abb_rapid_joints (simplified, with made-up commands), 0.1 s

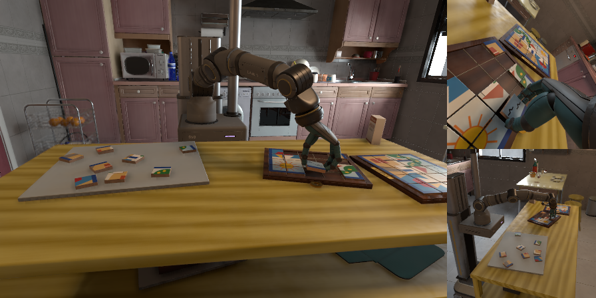R joints -8 66 35 42 -10 59 -51, 592 273 860, -4 -14 -99, 29 95 -14, 41, tips 13 11 105, 18 64 105, 3 64 105. Torso joints 490. Base. Camera 1123 -36 1095, -93 12 -33, 12 99 2
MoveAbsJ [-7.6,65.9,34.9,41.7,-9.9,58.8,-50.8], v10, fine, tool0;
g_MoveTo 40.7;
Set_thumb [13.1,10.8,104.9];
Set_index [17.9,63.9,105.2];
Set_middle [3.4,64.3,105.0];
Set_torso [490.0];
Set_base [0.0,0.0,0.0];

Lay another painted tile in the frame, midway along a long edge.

MoveAbsJ [-8.2,66.2,34.2,42.1,-10.6,58.1,-50.3], v30, fine, tool0;
g_MoveTo 26.0;
Set_thumb [12.8,16.1,104.4];
Set_index [17.8,60.3,104.7];
Set_middle [3.4,62.5,104.6];
Set_base [0.0,0.1,0.0];
